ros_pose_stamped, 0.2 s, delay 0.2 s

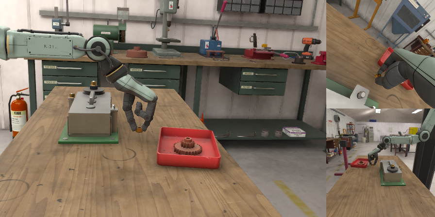R 295 -562 44, 0 0 -100, 27 -96 0, 2, tips 19 41 149, 21 71 151, 8 54 76, -13 52 67. Base. Camera -639 -775 364, 95 15 -26, 17 -98 6
pose: {position: {x: 0.2954, y: -0.5616, z: 0.0442}, orientation: {x: 0.991, y: 0.135, z: -0.002, w: 0.000}}
gripper: {position: 0.0023}
thumb: {thumb_x: 0.0191, thumb_y: 0.0408, thumb_z: 0.1486}
index: {index_x: 0.0213, index_y: 0.0706, index_z: 0.1505}
middle: {middle_x: 0.0080, middle_y: 0.0539, middle_z: 0.0760}
ring: {ring_x: -0.0133, ring_y: 0.0517, ring_z: 0.0672}
base: {forward: 0.0000, left: 0.0000, turn_left: 0.000}

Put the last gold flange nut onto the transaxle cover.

pose: {position: {x: 0.2954, y: -0.5608, z: 0.0662}, orientation: {x: 0.964, y: 0.265, z: 0.000, w: 0.001}}
gripper: {position: 0.0000}
thumb: {thumb_x: 0.0204, thumb_y: 0.0535, thumb_z: 0.1441}
index: {index_x: 0.0232, index_y: 0.0570, index_z: 0.1458}
middle: {middle_x: 0.0080, middle_y: 0.0535, middle_z: 0.0765}
ring: {ring_x: -0.0132, ring_y: 0.0517, ring_z: 0.0671}
base: {forward: 0.0002, left: 0.0000, turn_left: 0.000}
